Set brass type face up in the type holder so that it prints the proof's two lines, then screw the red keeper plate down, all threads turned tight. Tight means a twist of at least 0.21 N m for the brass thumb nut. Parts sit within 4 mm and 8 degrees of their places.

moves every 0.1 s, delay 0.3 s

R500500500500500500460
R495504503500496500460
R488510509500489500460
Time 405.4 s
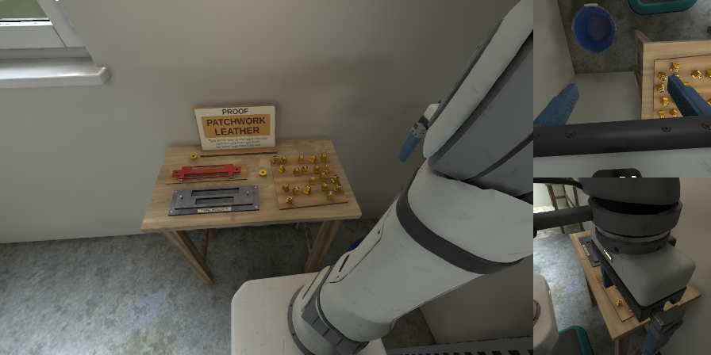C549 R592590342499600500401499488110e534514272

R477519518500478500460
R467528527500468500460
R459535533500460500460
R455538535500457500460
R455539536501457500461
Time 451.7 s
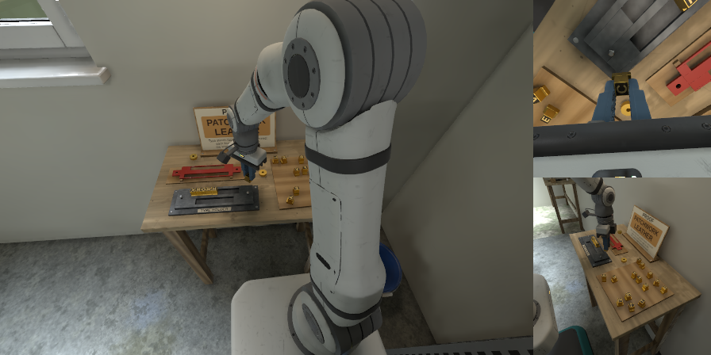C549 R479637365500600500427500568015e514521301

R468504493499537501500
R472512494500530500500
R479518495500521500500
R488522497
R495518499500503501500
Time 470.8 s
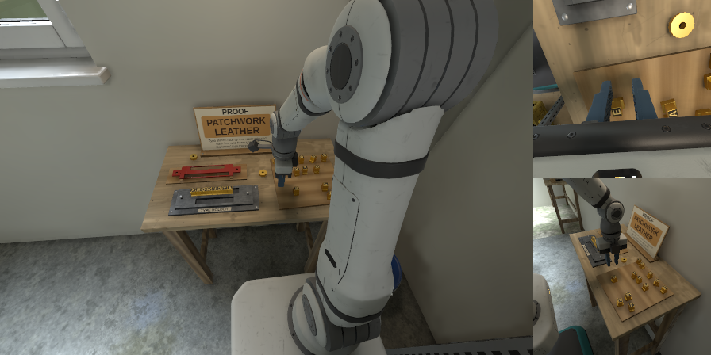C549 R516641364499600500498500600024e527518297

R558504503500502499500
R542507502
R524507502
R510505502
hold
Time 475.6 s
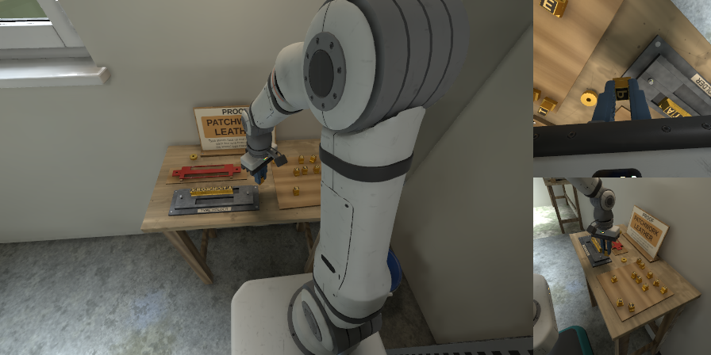C549 R489637362500600500446501416015e518519297

R472510498499467500500
R479517499500477501500
R487522499500488501500
R494519499
hold
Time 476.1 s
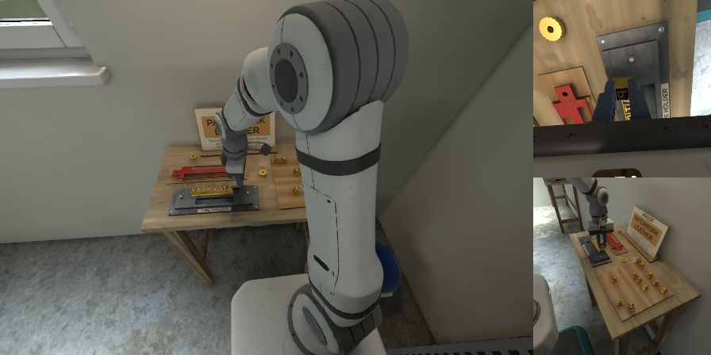C549 R474641362500600500505500400015e511521301

hold
hold
hold
R499501501
R498502501
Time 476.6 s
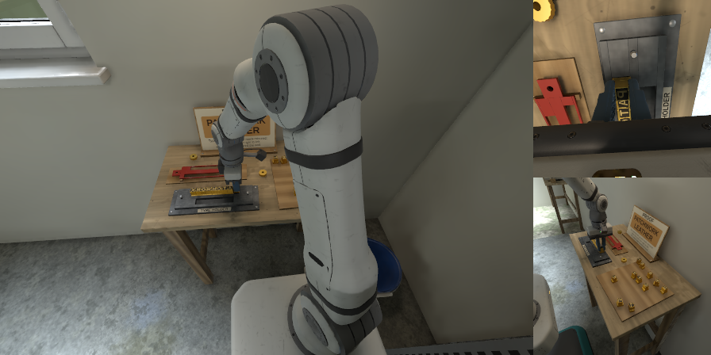C549 R472645361500600500508500400015e509523304

R498504500
R499505500
R499507499
R498509500
hold
R499502500
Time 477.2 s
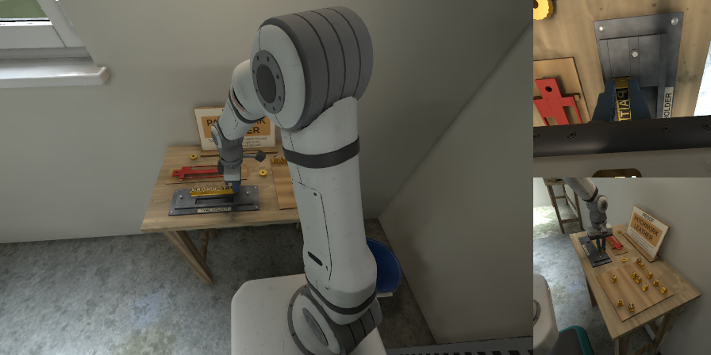C549 R472647362500600500508500400015e507524306

hold
hold
hold
R500500500501500500510
R500500500501500500509
R500500500500500500500
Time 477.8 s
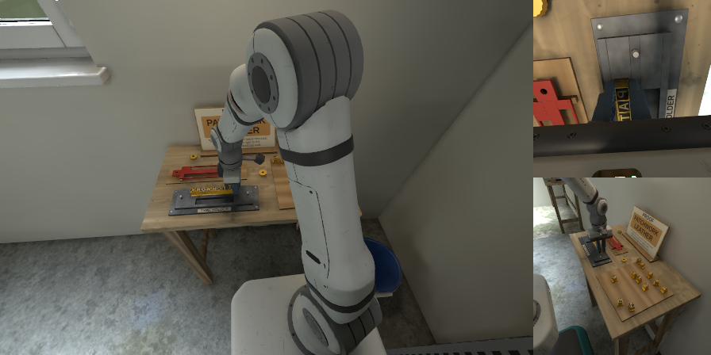C549 R471649361500600500508500400015e507525307

hold
hold
hold
R500494499
R500486500
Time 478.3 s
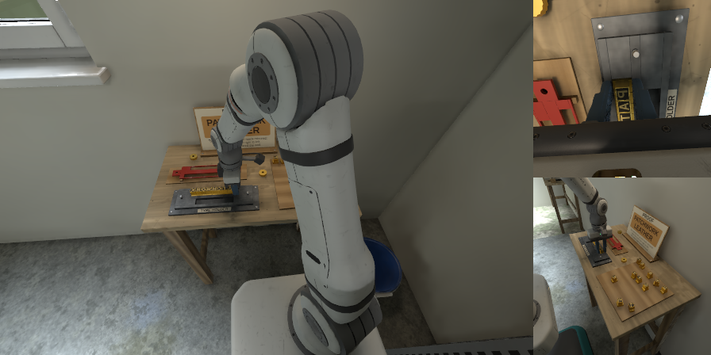C549 R471649362500600500508500400024e506525307

R506478503500502500500
R516475508500505500500
R529480515500509500500
R541490522500512500500
R550498528500514500500
R554501530500516500500
